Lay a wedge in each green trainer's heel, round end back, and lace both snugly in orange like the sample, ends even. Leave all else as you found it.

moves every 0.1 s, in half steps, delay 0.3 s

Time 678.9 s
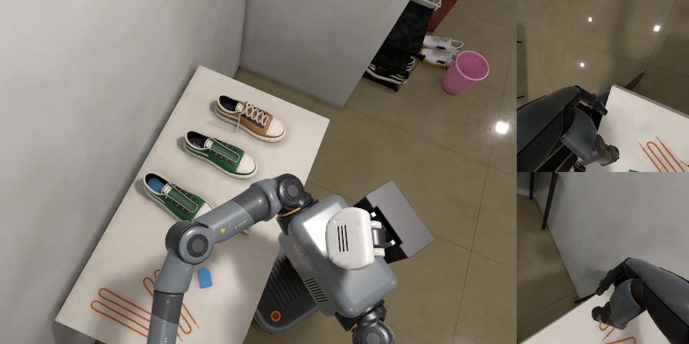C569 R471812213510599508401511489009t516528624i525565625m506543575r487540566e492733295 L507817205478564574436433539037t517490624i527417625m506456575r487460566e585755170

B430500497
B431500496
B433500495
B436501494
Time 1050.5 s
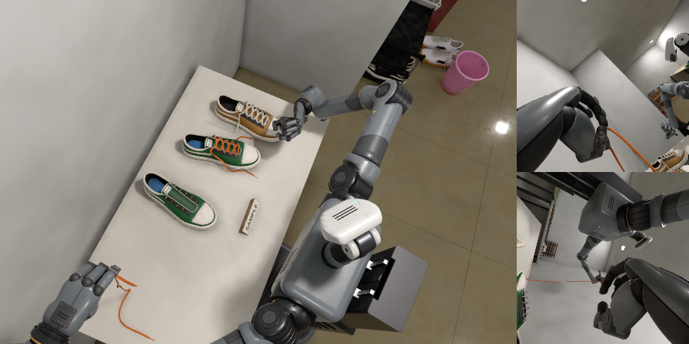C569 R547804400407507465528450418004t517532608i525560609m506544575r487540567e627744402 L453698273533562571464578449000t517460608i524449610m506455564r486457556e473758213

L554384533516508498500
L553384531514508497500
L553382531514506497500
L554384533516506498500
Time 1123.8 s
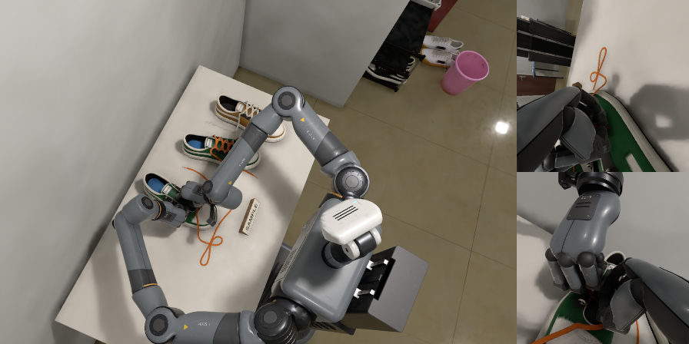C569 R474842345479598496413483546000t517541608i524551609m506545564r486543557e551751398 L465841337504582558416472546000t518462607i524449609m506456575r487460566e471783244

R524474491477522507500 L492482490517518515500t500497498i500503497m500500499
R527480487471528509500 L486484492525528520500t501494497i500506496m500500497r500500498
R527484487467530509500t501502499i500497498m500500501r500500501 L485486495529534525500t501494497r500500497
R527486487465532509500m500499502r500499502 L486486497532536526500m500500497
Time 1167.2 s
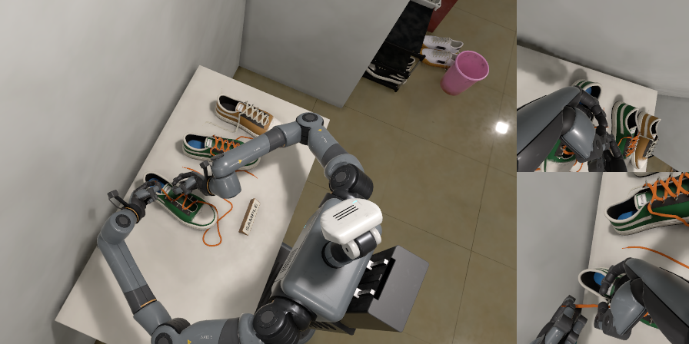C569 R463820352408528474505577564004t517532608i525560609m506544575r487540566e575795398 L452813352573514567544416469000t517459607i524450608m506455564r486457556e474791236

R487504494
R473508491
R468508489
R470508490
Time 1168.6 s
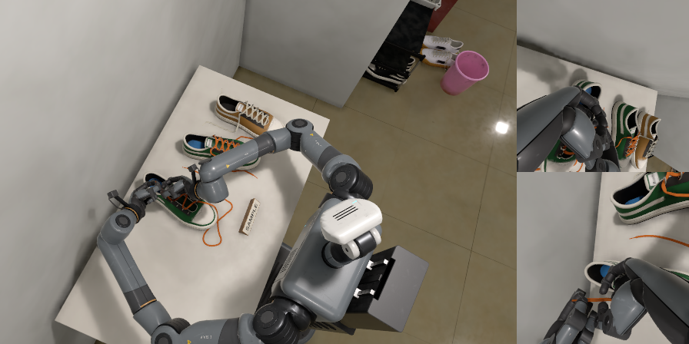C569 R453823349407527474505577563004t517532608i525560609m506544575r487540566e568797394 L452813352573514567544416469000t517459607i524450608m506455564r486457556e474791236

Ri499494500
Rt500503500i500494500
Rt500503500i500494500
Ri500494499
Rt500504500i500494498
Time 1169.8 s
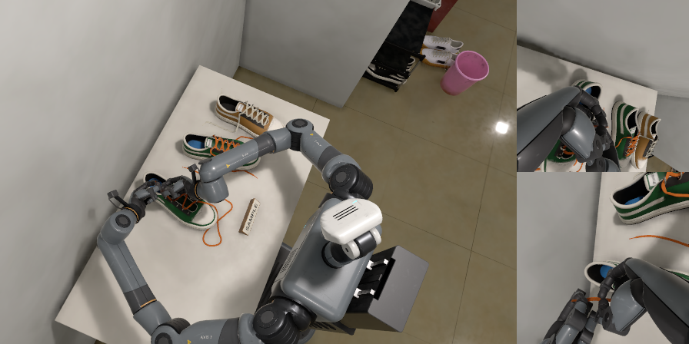C569 R453823349407527474505577563000t517538608i524551610m506544573r487540565e568797394 L452813352573514567544416469000t517459607i524450608m506455564r486457556e474791236

Rm500500497r500500497
Rm500500497r500500497
Rm500500497
Rm500500497r500501498 Lt501496498i500504498r500500501
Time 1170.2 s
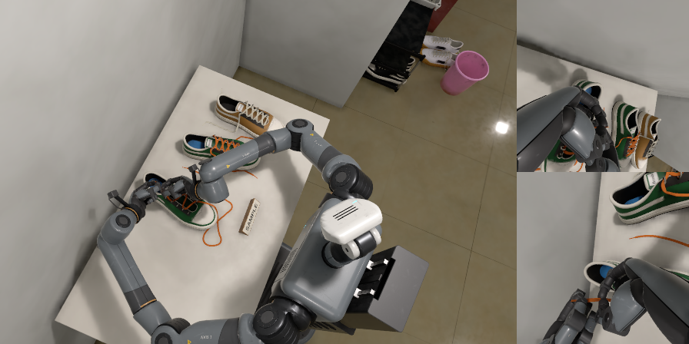C569 R454823349407527474505577563000t518538608i524551610m506544569r487540561e568797394 L452813352573514567544415469000t517459607i524450608m506455564r486457556e474791236

Rm500500497r500501498 Lt501501499i500498499m500501505r500501505
Lt501507500i501491500m500499507r500502508
Rm500501498r500501499 Lt501508500i501489500m500501510r500500507
Lt501508501i501491501r500500506
Rr500501499 Lt500504501r500501504
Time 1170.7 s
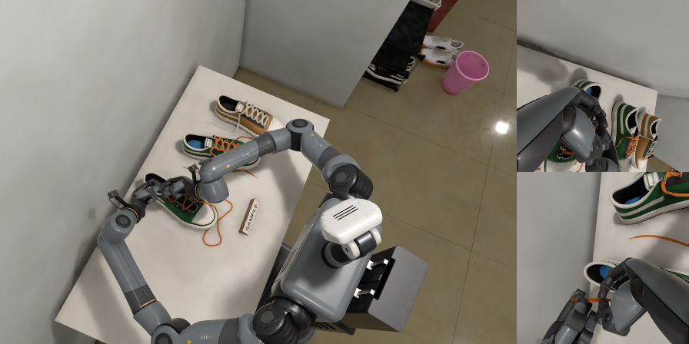C569 R454823349407527474505577563000t518538608i524551610m506544565r487541558e568797394 L452813352573513567544415469000t516460607i524449608m506455566r487458559e474791236

Rr500501499 Lt500501500i500499500
Lm500500501
L495500491i500501500
L482500477496502500500
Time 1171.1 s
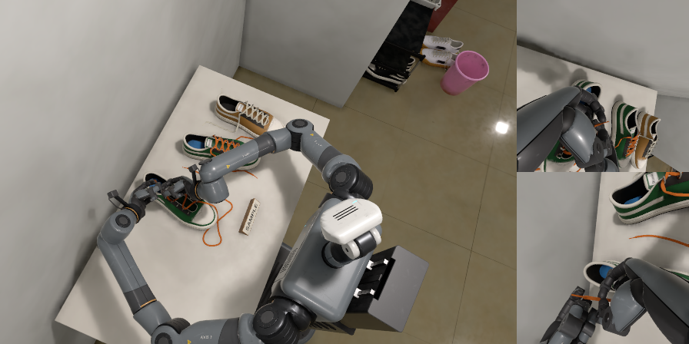C569 R454823349407527474505577563000t518538608i524551610m506545564r486542556e568797394 L452813352573513567544416469004t517468608i525439609m506456574r487460567e474791236

R507500495498508490500 L480504460483502496500
R516502492496524474500 L491512448469502491500
R524504489494536462500e439486474 L505524440456502487500
R525504488492540458500e426460480 L511528435449504485500
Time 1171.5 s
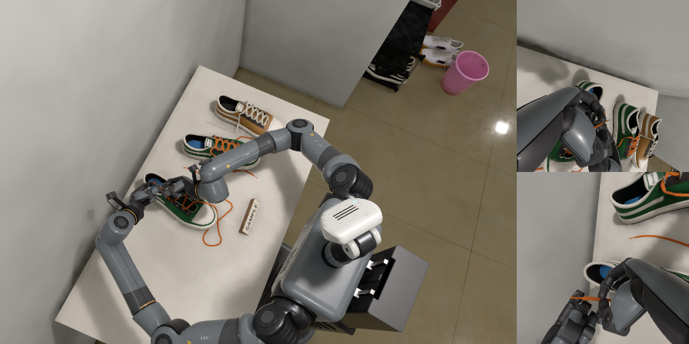C569 R454823349407528475506577563000t518538608i524551610m506545564r486543556e567797393 L450813349574515566543414471003t517468607i525440609m506456575r487460567e474789235

R524504489494540457500e422440481 L517532440445506485500
R522504491494540457500e425434478 L522536451442506484500
R522506491494540457500e431436471 L529540463440504485500
R522510491494540457500e438442466 L534544476440504485500
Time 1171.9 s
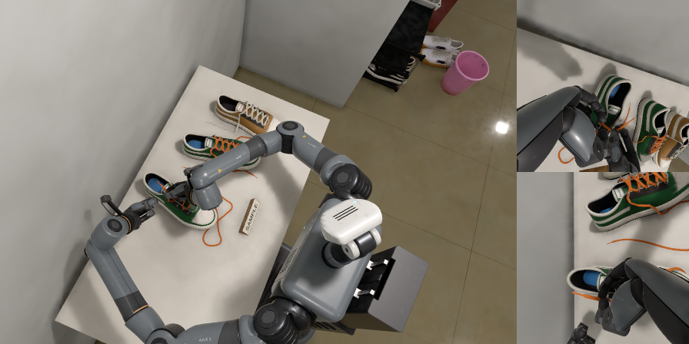C569 R459825347414551495542574553000t518538608i524551610m506545564r486543556e553790389 L451819336577528557534406501003t517468607i525440609m506456575r487460567e471781233

R521514492492540458500e445448463 L539546485442506484500
R521518494492540458500e453454462 L541548489442506484500
R519518495494540457500e457460456 L531536492454504488500
R519518495495540459500e460468453 L516518496476502494500
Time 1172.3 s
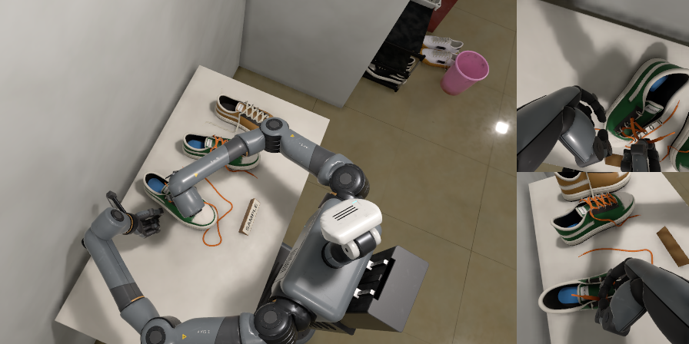C569 R465828345436576515575557532000t518538608i524551610m506545564r486543556e539777383 L458828328583540540523411540003t517468607i525440609m506456575r487460567e469778244

R515514494494532468500e473480463
hold
hold
R503500501500500500500
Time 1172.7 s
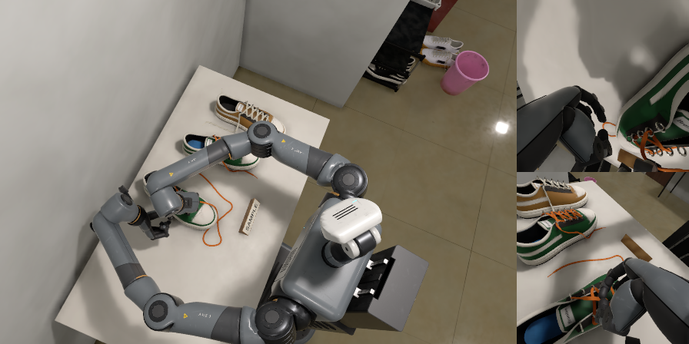C569 R470833344471592525595530501000t518538608i524551610m506545564r486543556e531770374 L463835326586542527517424562003t517468607i525440609m506456575r487460567e470778253

hold
hold
hold
R493516498e495496491
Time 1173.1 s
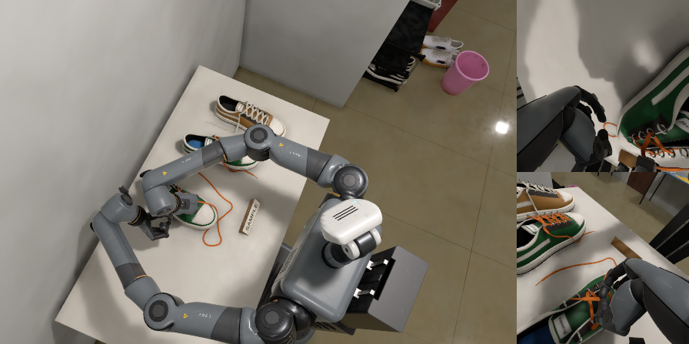C569 R471833344472593525596529500000t518538608i524551610m506545564r486543556e531770373 L463835326586542527518424562003t517468607i525440609m506456575r487460567e470778253

R489528498e489494483
R491520499
hold
hold
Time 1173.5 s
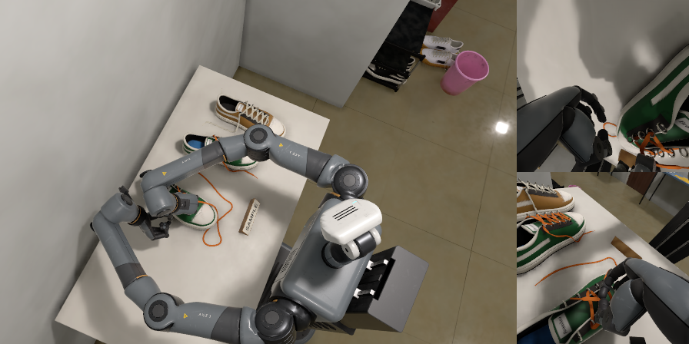C569 R470835344472593525596529500000t518538608i524551610m506545564r486543556e530770371 L463835326586542527518424562003t517468607i525440609m506456575r487460567e470778252

hold
hold
hold
R496500501 L493500498
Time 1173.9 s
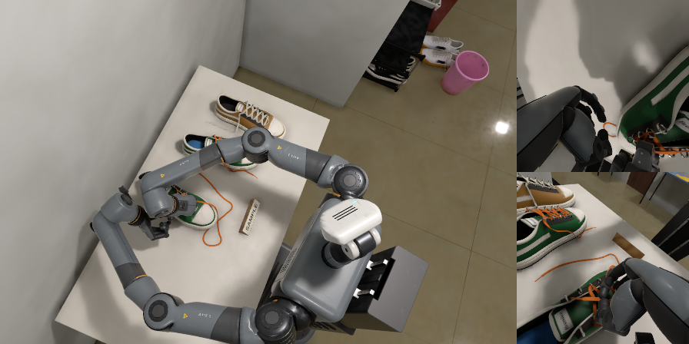C569 R469837344472593525596529500000t518538608i524551610m506545564r486543556e530770371 L463835326586542527518423562003t517468607i525440609m506456575r487460567e470778252

R493498505 L487500499
R493498509 L486500497
R494500513 L486500497
R495502510498506494500 L484498498
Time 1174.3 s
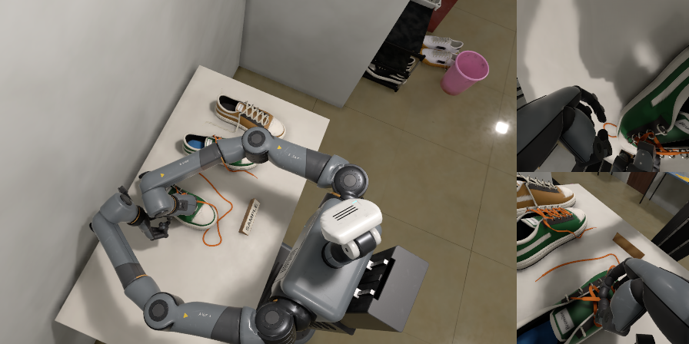C569 R468837345472593525596529500000t518538608i524551610m506545564r486543556e529770371 L461835325586542528518423562003t517468607i525440609m506456575r487460567e470778253

R495500508494512490500 L484498498
R492500507490520485500 L488500496
R490502508488526479500e482500453 L493502498
R490502506486528480500 L496500500
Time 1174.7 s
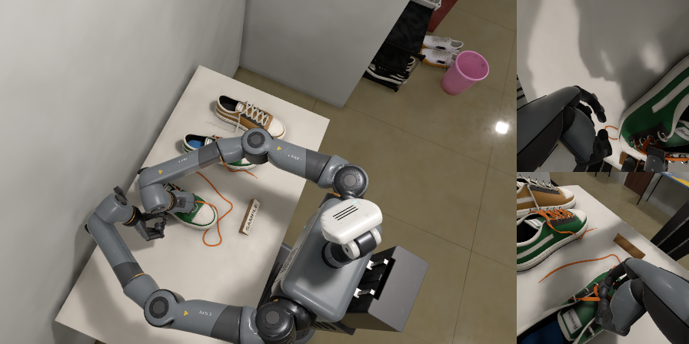C569 R467837347477594524597525495000t518538608i524551610m506545564r486543556e529770369 L458835325586542527518423562003t517468607i525440609m506456575r487460567e470777255

R488500509483528485500
R490500513483530489500
R491500514483528496500
R491496514489524498500
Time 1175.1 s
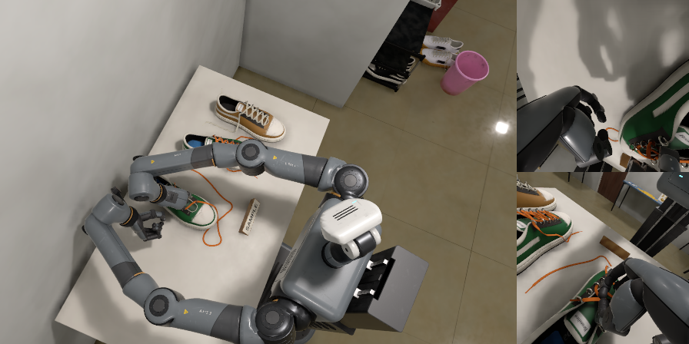C569 R466837348495599516596509473000t518538608i524551610m506545564r486543556e525771358 L457835325586542527518423562003t517468607i525440609m506456575r487460567e470777256

R493492516497520499500t500505498i499495497
R497492508500512500500m500500501r500500501
Rt500504498r500499502
Ri500496497m500499503r500499503
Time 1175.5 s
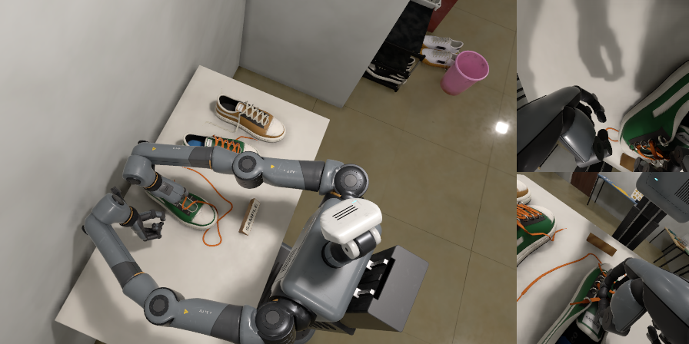C569 R464837351500600508590503456000t517538608i524551610m506545564r486543556e523771349 L457835325586542527518424562003t517468607i525440609m506456575r487460567e470777256

Rm500499503r500499503
Rm500499503
Rm500500502r500500502
Rt500503499i500497498m500500502 Lt500496500i500505500
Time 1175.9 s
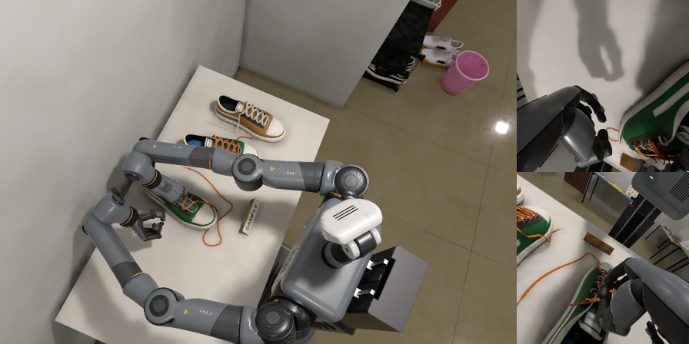C569 R464836351500600508589504454000t517538608i524551610m506544567r487542559e523771349 L457835325586542527518424562003t517468607i525440609m506456575r487460567e470777256

Rt500500499i500502499m500500504r500499503
Rt500496499i501507499m500500506r500499505 Lt500496500i500505500
Rt500495500i501508500m500500506r500499505 Lt500497500i500505500
Rt500495500i501507500r500499504 Lt500497500i500505500
Lt500497500
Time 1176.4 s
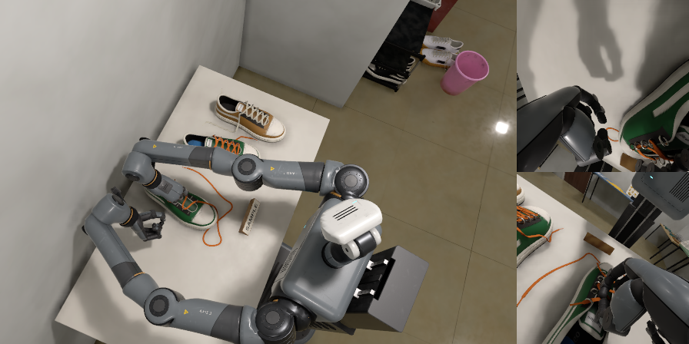C569 R464836351500600508589504454000t517538608i524553609m506544570r487541562e523771349 L457835325586542527518423562000t518465607i525444609m506456575r487460567e470777255

Rr500500501 Lt500496500
Lt500496500
R498490501 Lt500500499i500502499
R500470504499500503500 Lt500499498i499504498m500500498r500500498
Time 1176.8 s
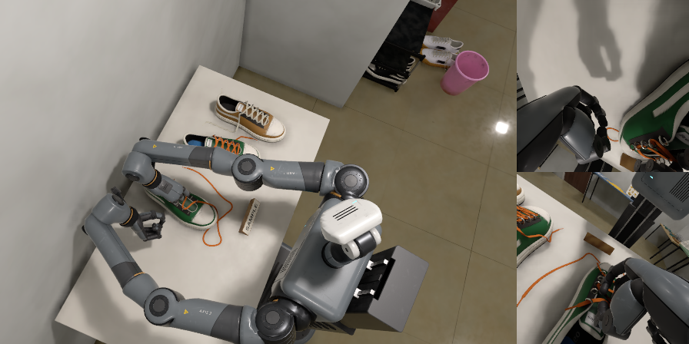C569 R464836351500600508589504454004t517532607i525561609m506544575r487540567e523771349 L457835325586542527518423562000t517461608i524448609m506456575r487460567e470777255

R500462511493500509500 L503496507506512510500m500500497r500500497
R501472525479502519500 L507488523516530530500r500500497
R503482531470502527500 L511480534523542543500i500502499m500500497r500500497
R504484533467502530500 L512478536525546548500t501498500m500500497
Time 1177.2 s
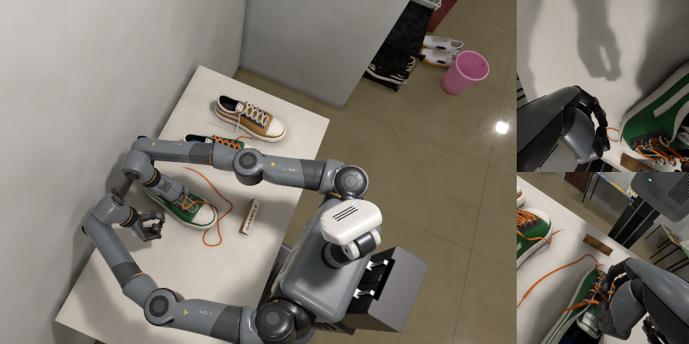C569 R464831352497600507589506454004t517532607i525561609m506544575r487540567e525769359 L457835325586544525522423560000t517461607i524450609m506456573r487460565e470777255

R502486533465502533500 L513478534525548548500m500500497r500499498
R500486532465502533500 L512480530525548548500
R500488532467502530500 L512482532525546548500r500499499
R502490532467502530500 L512482532524546546500
